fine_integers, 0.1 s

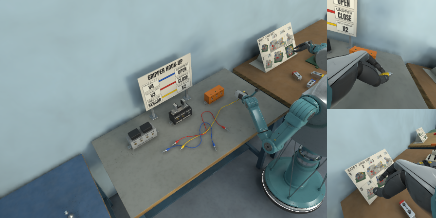R 521 -369 231, 74 35 -57, 43 -90 1, 15, tips 15 26 124, 15 68 125, 6 44 74. L 510 157 111, 34 -75 -57, -92 -40 -2, 2, tips 18 -35 124, 16 -59 125, 7 -45 63. Base. Camera -304 1173 1301, 64 -29 -72, -53 -84 -14
52093,-36862,23109,-25585,-5754,-13388,1516,1532,2558,12405,1525,6795,12495,628,4352,7394,50992,15727,11071,20070,-13340,10737,182,1813,-3527,12369,1574,-5913,12523,660,-4505,6333,0,0,0

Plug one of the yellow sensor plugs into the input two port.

52104,-36857,23111,-25586,-5756,-13388,1512,1544,2556,12406,1505,6811,12492,621,4417,7401,51742,17262,11471,21451,-11893,11288,0,1913,-4372,12124,1675,-5010,12272,656,-4505,6345,1,4,0
